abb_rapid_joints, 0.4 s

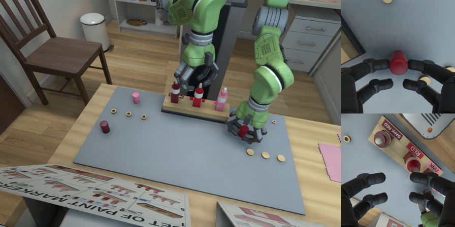R joints -28 -6 27 99 115 154 12, 414 -17 905, 6 4 -100, -66 76 -1, 36, tips 19 -26 131, 18 26 131, -18 26 130, -18 -26 130. L joints -4 -1 18 77 141 117 28, 471 171 770, 0 0 -100, 45 89 0, 23, tips 18 20 131, 18 -19 130, -18 -15 130, -18 16 130. Torso joints 763. Base. Camera 913 -11 1326, -65 -11 -76, -21 98 4
T_ROB_R: MoveAbsJ [-27.9,-6.0,27.0,98.5,115.2,154.3,11.8], vmax, fine, tool0;
T_ROB_R: g_MoveTo 35.6;
T_ROB_R: Set_thumb [18.7,-25.9,130.7];
T_ROB_R: Set_index [18.4,25.7,130.6];
T_ROB_R: Set_middle [-18.4,25.5,130.3];
T_ROB_R: Set_ring [-18.4,-25.5,130.4];
T_ROB_L: MoveAbsJ [-3.9,-0.6,18.3,77.4,140.9,116.8,27.8], vmax, fine, tool0;
T_ROB_L: g_MoveTo 23.2;
T_ROB_L: Set_thumb [18.3,20.1,131.1];
T_ROB_L: Set_index [18.4,-19.1,130.5];
T_ROB_L: Set_middle [-18.4,-15.4,130.4];
T_ROB_L: Set_ring [-18.4,15.8,130.3];
Set_torso [762.8];
Set_base [0.0,0.0,0.0];

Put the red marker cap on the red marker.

T_ROB_R: MoveAbsJ [-12.1,-0.3,20.4,93.7,123.7,144.3,10.1], vmax, fine, tool0;
T_ROB_R: g_MoveTo 36.7;
T_ROB_R: Set_thumb [18.7,-26.4,130.7];
T_ROB_R: Set_index [18.4,26.5,130.6];
T_ROB_R: Set_middle [-18.4,26.4,130.2];
T_ROB_R: Set_ring [-18.4,-26.4,130.2];
T_ROB_L: g_MoveTo 19.8;
T_ROB_L: Set_thumb [18.3,18.9,130.7];
T_ROB_L: Set_index [18.4,-16.4,130.2];
T_ROB_L: Set_middle [-18.4,-15.6,130.6];
T_ROB_L: Set_ring [-18.4,16.1,130.5];
Set_base [0.0,-0.1,0.0];
